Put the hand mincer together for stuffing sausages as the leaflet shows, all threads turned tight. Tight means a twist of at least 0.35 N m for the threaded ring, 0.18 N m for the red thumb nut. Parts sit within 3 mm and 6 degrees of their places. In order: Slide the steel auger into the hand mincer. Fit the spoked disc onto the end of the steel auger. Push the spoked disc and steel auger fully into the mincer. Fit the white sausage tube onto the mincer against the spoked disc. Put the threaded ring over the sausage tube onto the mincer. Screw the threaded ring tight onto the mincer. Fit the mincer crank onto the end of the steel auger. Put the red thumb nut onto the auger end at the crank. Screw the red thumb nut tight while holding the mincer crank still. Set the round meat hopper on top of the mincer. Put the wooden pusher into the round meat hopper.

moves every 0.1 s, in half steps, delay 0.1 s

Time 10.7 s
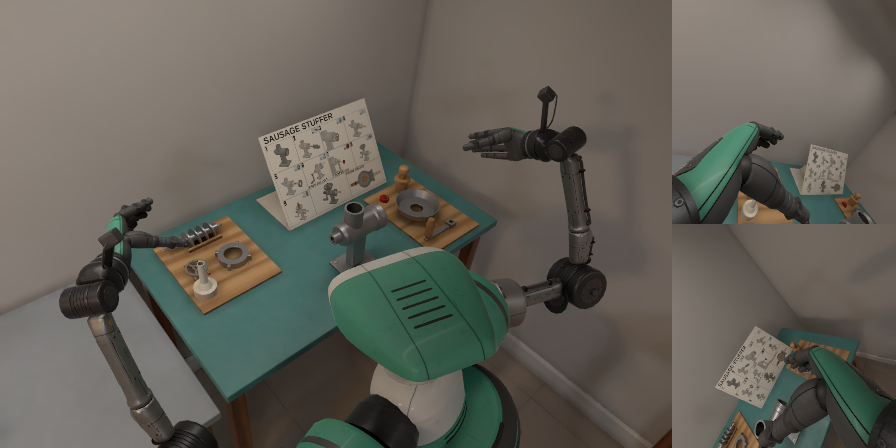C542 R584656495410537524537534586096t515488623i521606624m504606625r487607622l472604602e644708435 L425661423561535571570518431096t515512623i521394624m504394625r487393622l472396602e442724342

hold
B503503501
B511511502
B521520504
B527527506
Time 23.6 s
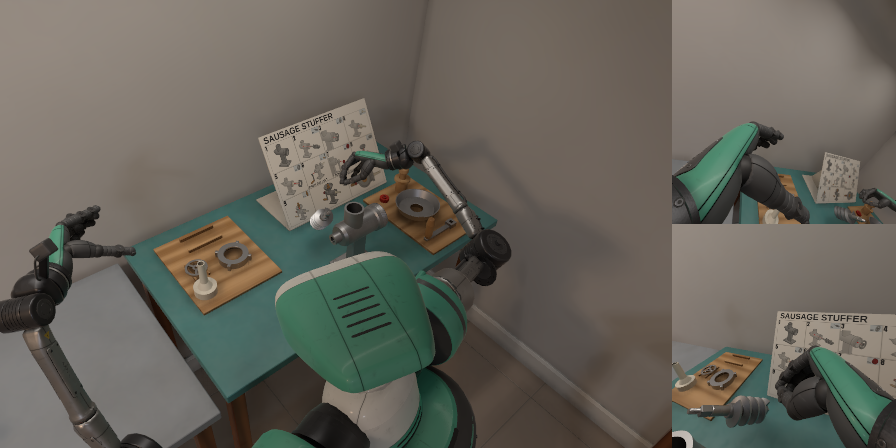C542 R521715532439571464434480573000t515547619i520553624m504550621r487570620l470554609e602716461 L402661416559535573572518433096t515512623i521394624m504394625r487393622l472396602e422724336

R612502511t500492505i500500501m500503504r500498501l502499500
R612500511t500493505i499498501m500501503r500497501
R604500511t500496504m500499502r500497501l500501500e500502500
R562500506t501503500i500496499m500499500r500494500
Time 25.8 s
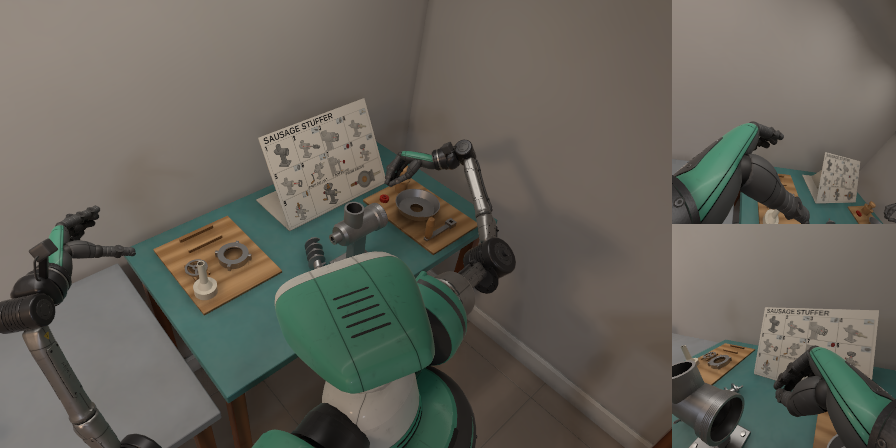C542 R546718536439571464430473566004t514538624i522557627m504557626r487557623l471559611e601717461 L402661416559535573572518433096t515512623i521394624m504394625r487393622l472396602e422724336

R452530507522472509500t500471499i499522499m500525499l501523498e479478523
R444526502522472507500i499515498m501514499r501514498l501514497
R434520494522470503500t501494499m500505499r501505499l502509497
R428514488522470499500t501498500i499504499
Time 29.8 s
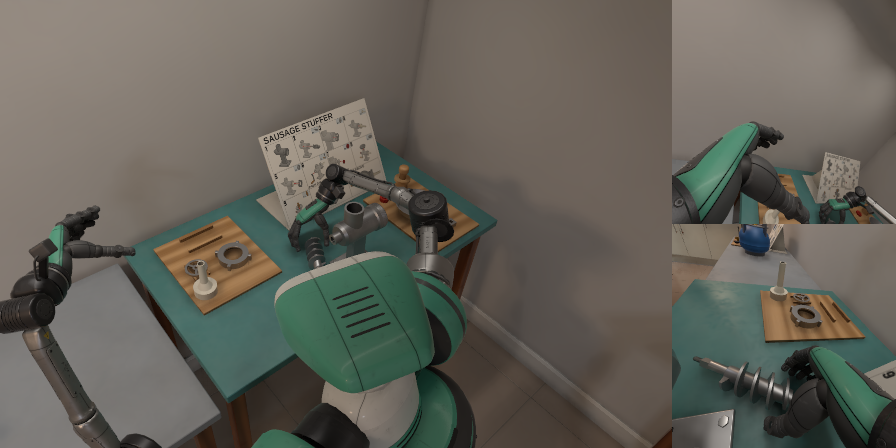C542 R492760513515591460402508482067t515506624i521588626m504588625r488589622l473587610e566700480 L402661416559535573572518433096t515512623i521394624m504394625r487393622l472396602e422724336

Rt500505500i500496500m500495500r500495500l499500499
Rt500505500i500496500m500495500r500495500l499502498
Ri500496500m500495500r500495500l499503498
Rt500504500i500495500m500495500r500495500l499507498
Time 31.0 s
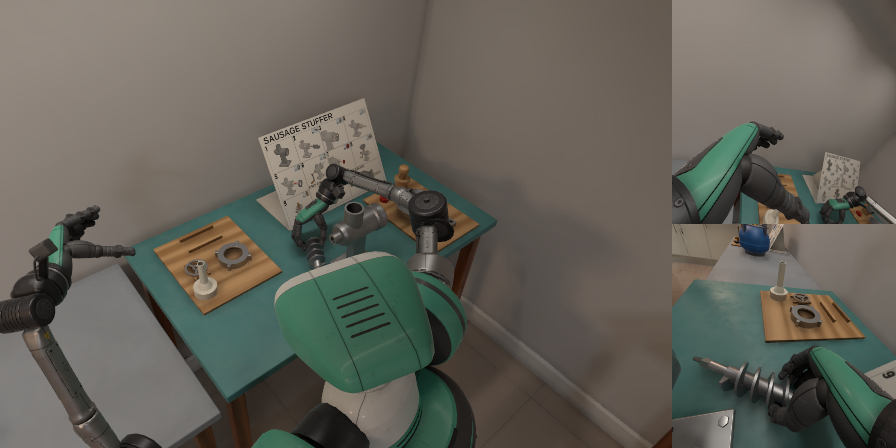C542 R492760512515591460402508482035t515520624i521570626m504569625r488569622l472591609e566700480 L402662416559535573572518433096t515512623i521394624m504394625r487393622l472396602e422724336

Rt500499500i500502500m500494500r500494500
Rm500494500r500494500
Rm500494500r500494500
Rm500494499r500494500
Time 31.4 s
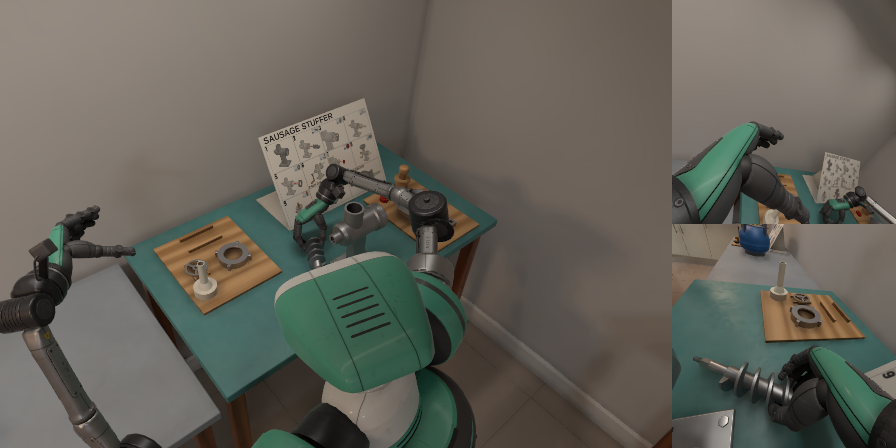C542 R492760513515591460402508482033t515519624i521571626m504563626r488562622l472591609e566700480 L402662416559535573572518433096t515512623i521394624m504394625r487393622l472396602e422724336

Rm500493499r499494500
Rm500494500r499494500
Rm500494500r500494499
Rt500511499i500494499m501498499r500503499l501499500
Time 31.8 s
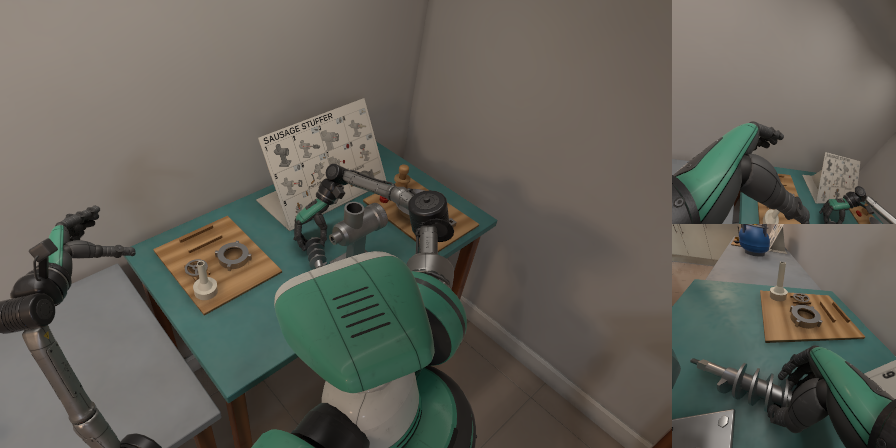C542 R492760513515591460402508482032t515518625i521571626m503557626r487554622l472591609e566700480 L402661416559535573572518433096t515512623i521394624m504394625r487393622l472396602e422724336

Rt502528493i500486496m501495496
Rt504541485i500479493m501491494l501497501
R500500500t503532489i499483495
Rt501521493m501481491r500499501
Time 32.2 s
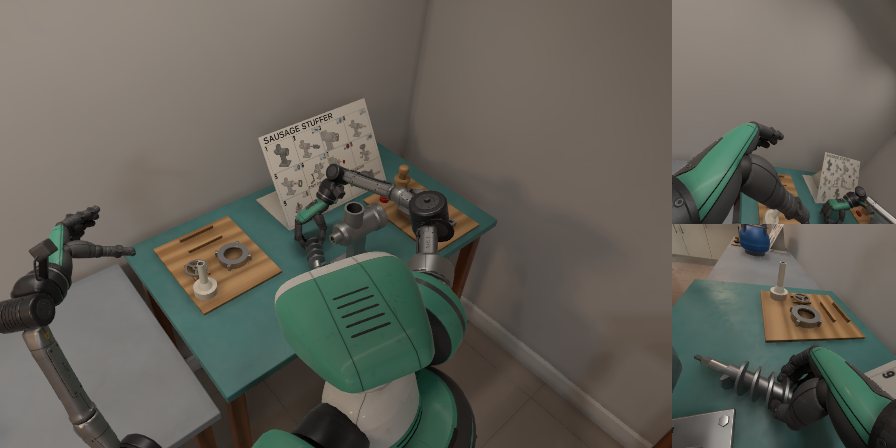C542 R492760513515591461402508482017t517531622i522564624m503561627r487558621l472589609e566700480 L402661416559535573572518433096t515512623i521394624m504394625r487393622l472396602e422724336

Rt500519494m502480491r500498500l500501500
Rr500498500
hold
Rt498523492i498487496m499484492
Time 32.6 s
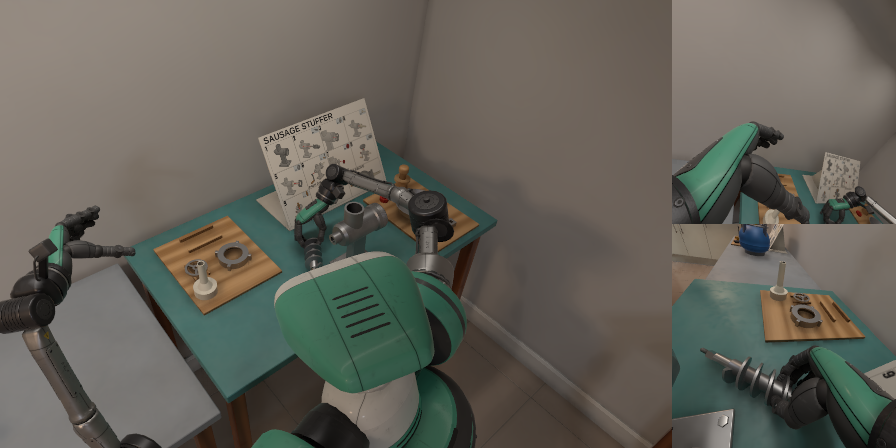C542 R492760513515591461402508482018t518530623i523564624m506561627r487556621l472588610e566700480 L402662416559535573572518433096t515512623i521394624m504394625r487393622l472396602e422724336

Ri497487496
Rm499479489
R502498500
Rt498520493i499488496m500482490
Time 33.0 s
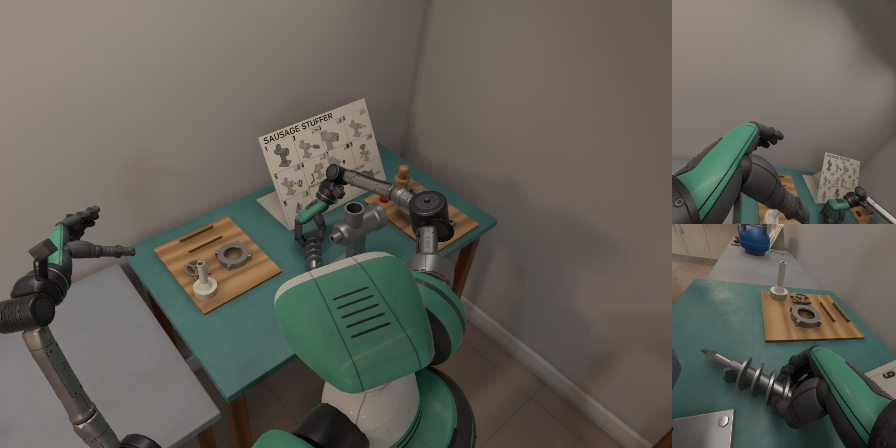C542 R492760513515591461402508482017t518530623i522564625m506561627r487556621l472588610e566700480 L402661416559535573572518433096t515512623i521394624m504394625r487393622l472396602e422724336

R500496498m498484492
Rm500480489
R500498500
Rm500483491
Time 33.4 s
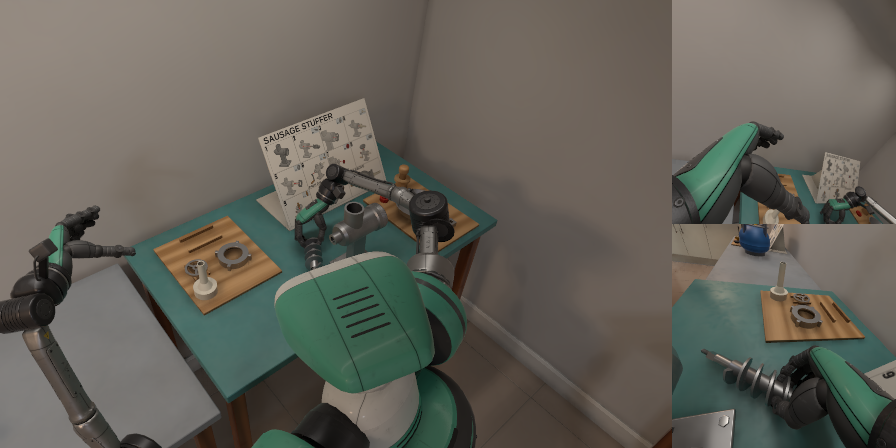C542 R492760512515591461402508482017t518530623i523563624m507561627r487556621l472588610e566700480 L402661416559535573572518433096t515512623i521394624m504394625r487393622l472396602e422724336

R500488502t499525491i496488496
R498474508t500529488i496486495m499477486l501500500
R496464514t501529489i498485495
R496462516t501532487i499481494m504476487r500498500
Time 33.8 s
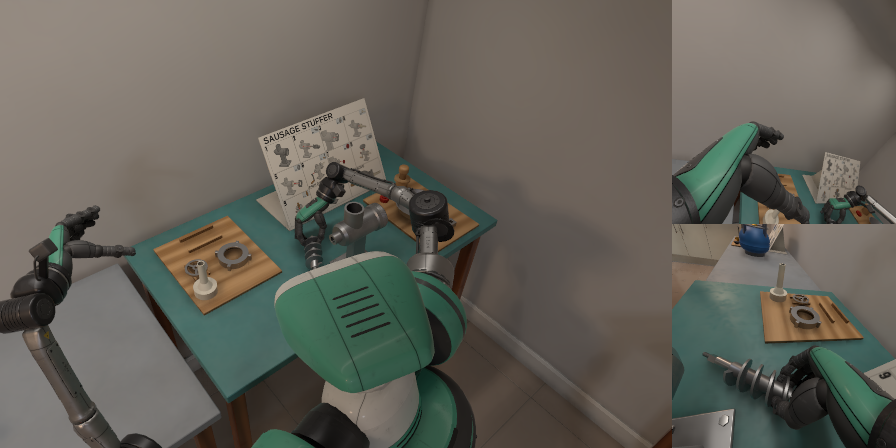C542 R492757514514591461402508482016t517530623i521563624m501559626r487556621l472588610e565699480 L402661416559535573572518433096t515512623i521394624m504394625r487393622l472396602e422724336

R496470510t500533486i499480493
R498484504
R500492500
R502496500498500500500t497532486m504477486
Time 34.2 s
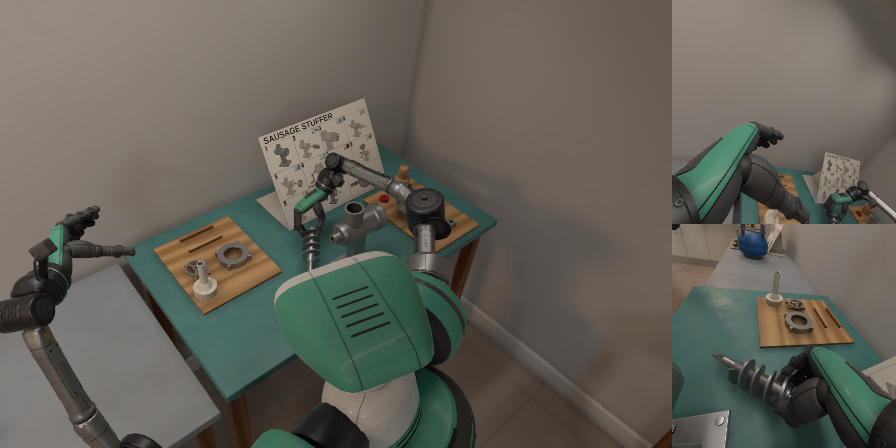C542 R492752516515591461402508482015t519530623i520564625m502558626r487554621l472588610e563699481 L402662416559535573572518433096t515512623i521394624m504394625r487393622l472396602e422724336

hold
hold
Rt496532485m504478487
hold
hold
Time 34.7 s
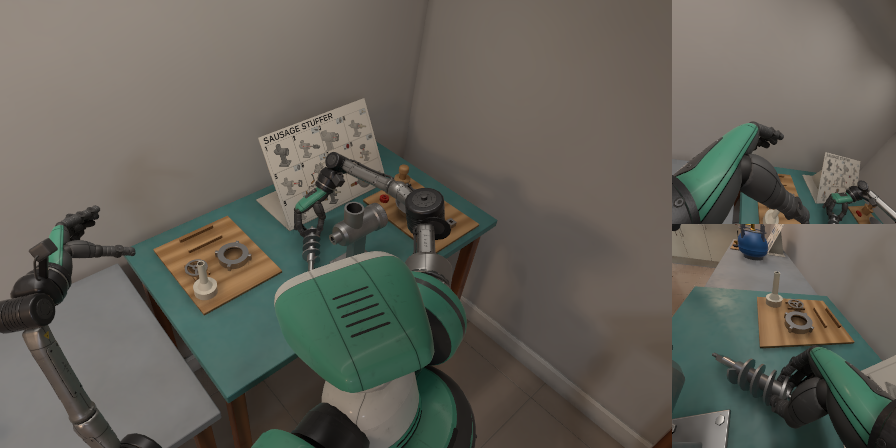C542 R492752516515591460402508482015t519531623i520564625m501558626r487554621l472588610e563699481 L402662416559535573572518433096t515512623i521394624m504394625r487393622l472396602e422724336

R512492510500510502500t495532486m504476486
R529484523500522502500
R541478533500530502500t494532486m504478487
R547478537500534502500
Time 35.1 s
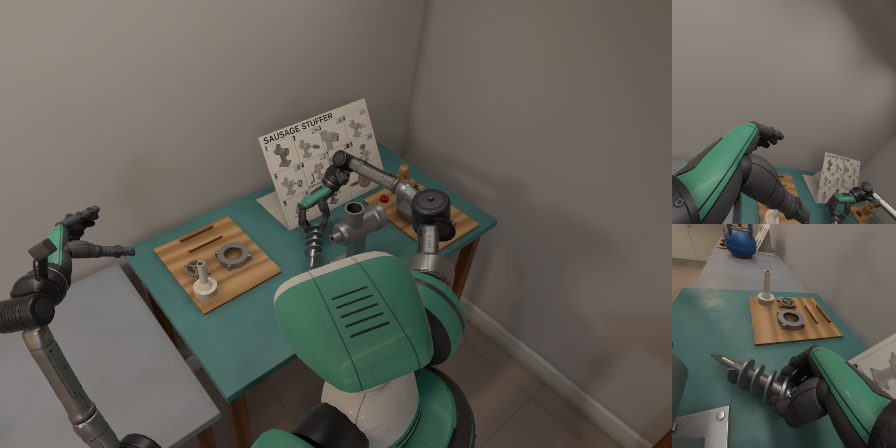C542 R496750520508591459400507496016t518531623i521564625m502558627r487554621l472588610e569699479 L402662416559535573572518433096t515512623i521394624m504394625r487393622l472396602e422724336

R551478538500536502500
R553476538500536502500
R559476536500536502500
R563476534500536502500t494531486
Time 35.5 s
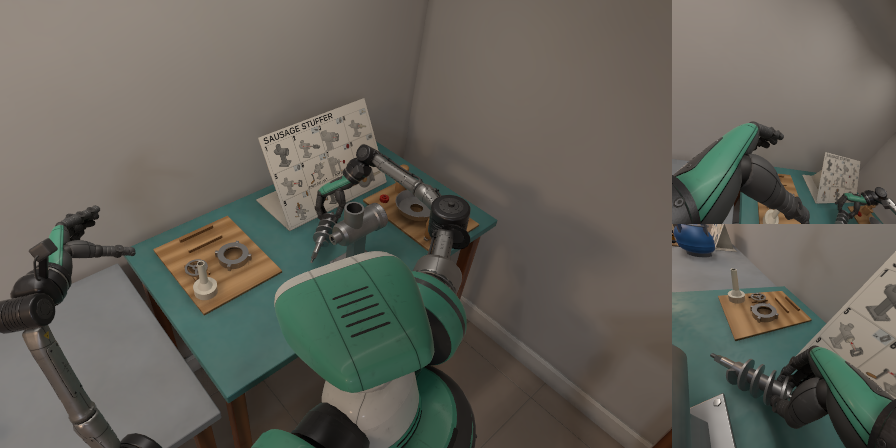C542 R508745529495591460403505523016t518530623i520564625m502558627r487554621l472588610e581701476 L402662416559535573572518433096t515512623i521394624m504394625r487393622l472396602e422724336

R567476530500536502500
R571476528500536500500
R573476524500534500500t493531486m504477486
R575476520500532500500
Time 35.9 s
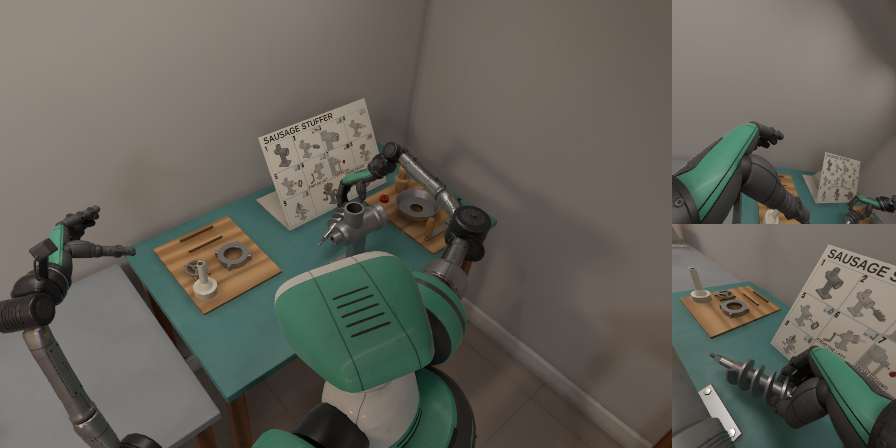C542 R522741536484592463413504549016t517530623i520564625m502558627r487554621l472588610e591705470 L402662416559535573572518433096t515512623i521394624m504394625r487393622l472396602e422724336

R577476518500530500500
R577476518498530500500
R577476516498528502500e525520477
R576478514498524502500e521524477
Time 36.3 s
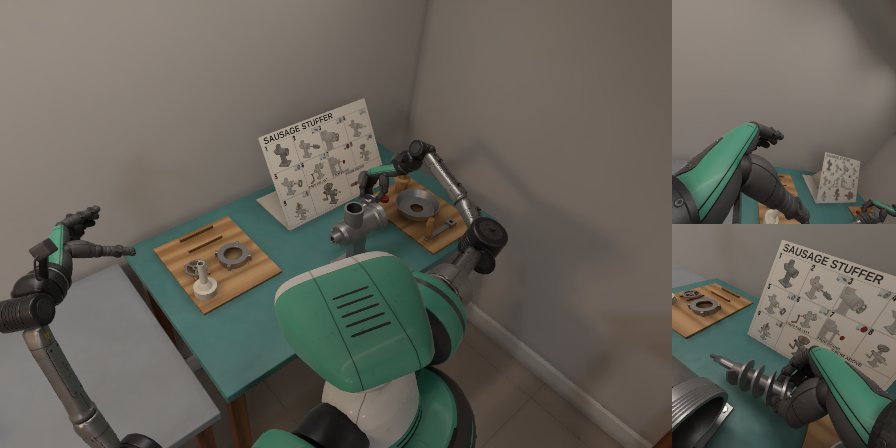C542 R539736540476592468426504567016t517530623i520564625m501558627r487554621l472588610e599709464 L402662416559535573572518433096t515512623i521394624m504394625r487393622l472396602e422724336

R576478512498522502500e517518481
R576476510498518502500e515508484
R576474506498514502500
R578476504496510504500
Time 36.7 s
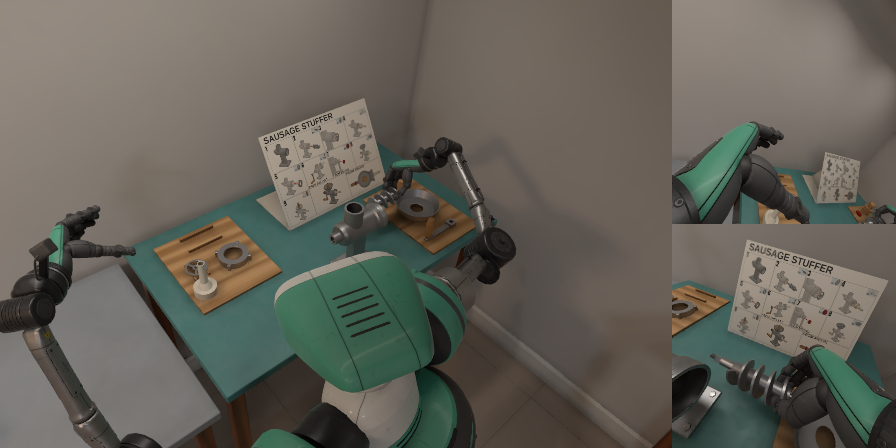C542 R556732543470591471437504577016t517530623i520564625m501558627r487554621l472588610e603712461 L402662416559535573572518433096t515512623i521394624m504394625r487393622l472396602e422724336

R578476504496508506500
R574478502496504506500
R560482494494492508500
R538488485492480512500
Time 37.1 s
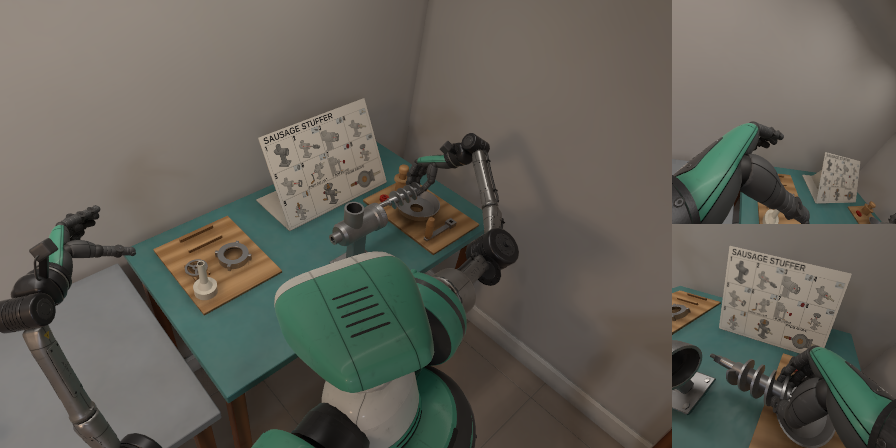C542 R571727543465588469438503578016t517530623i520564625m501558627r487554621l472588610e602711461 L402661416559535573572518433096t515512623i521394624m504394625r487393622l472396602e422724336

R505494476492474514500
R477498471492474512500
R467500475494480506500
R467500483496490504500
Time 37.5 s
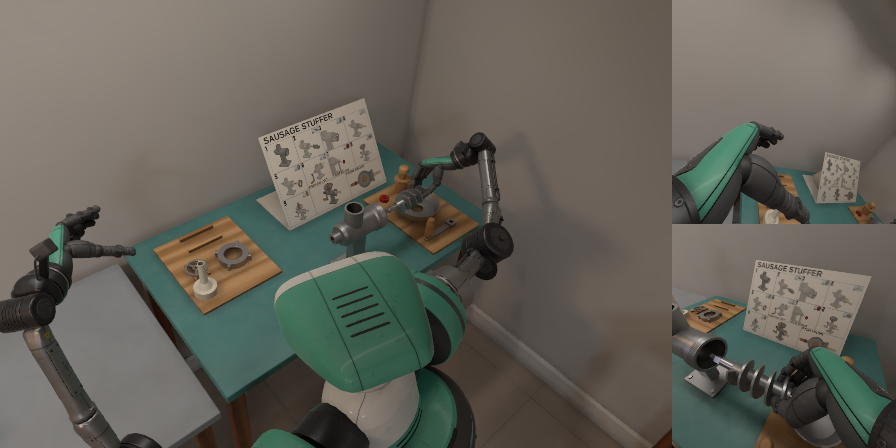C542 R569727538465584458425501566016t517530623i520564625m501558627r487554621l472588610e600709463 L402662416559535573572518433096t515512623i521394624m504394625r487393622l472396602e422724336

R480500491498496502500
hold
hold
hold
hold
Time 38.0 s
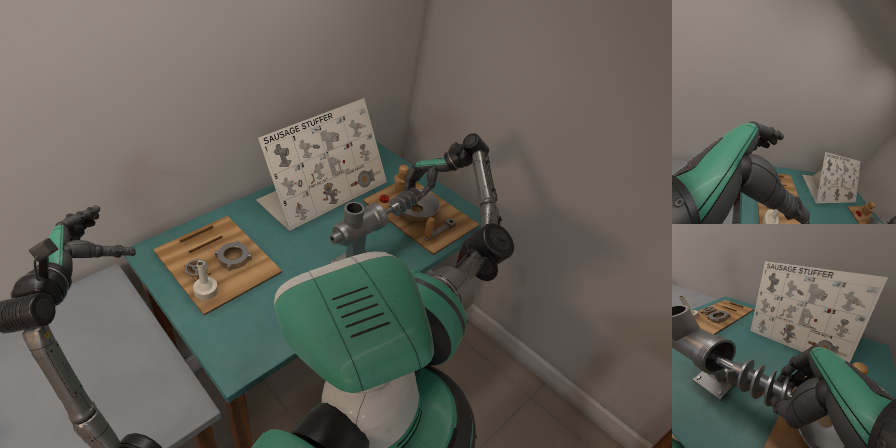C542 R566728536466584457423502564016t517530623i520564625m501558627r487554621l472588610e601710463 L402662416559535573572518433096t515512623i521394624m504394625r487393622l472396602e422724336

R500496498500500502500
hold
hold
R490496490500502502500
R475498481500504500500
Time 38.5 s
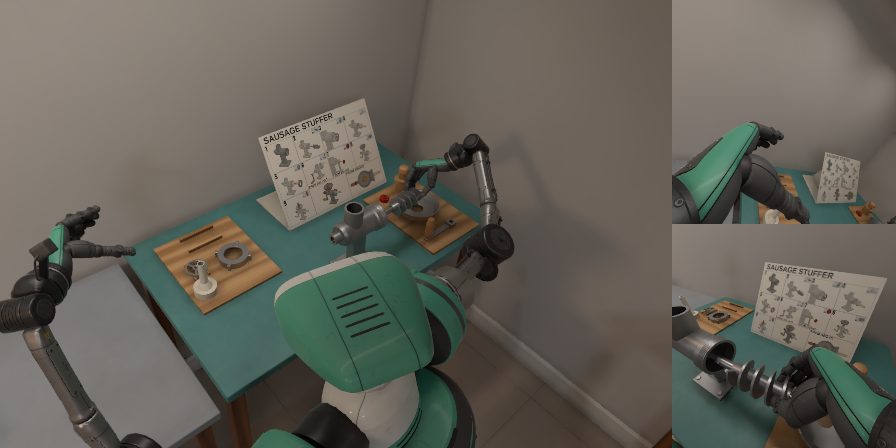C542 R565728536465583458424501565016t517530623i520564625m501558627r487554621l472588610e602711462 L402662416559535573572518433096t515512623i521394624m504394625r487393622l472396602e422724336

R465498473502506500500e523526473
R461498471502506500500e521530469
R461496469
R463498471
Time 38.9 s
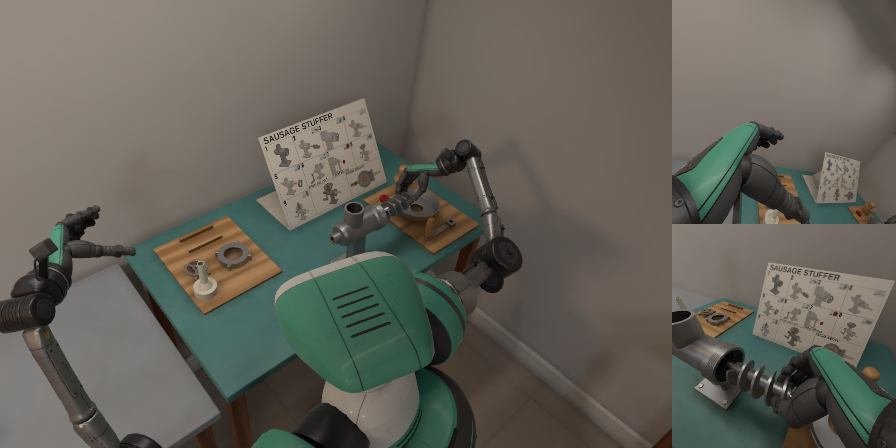C542 R557728530464585460426501567016t517530623i520564625m501558627r487554621l472588610e606716456 L402662416559535573572518433096t515512623i521394624m504394625r487393622l472396602e422724336

R469496475
R479496481
R490496490
hold
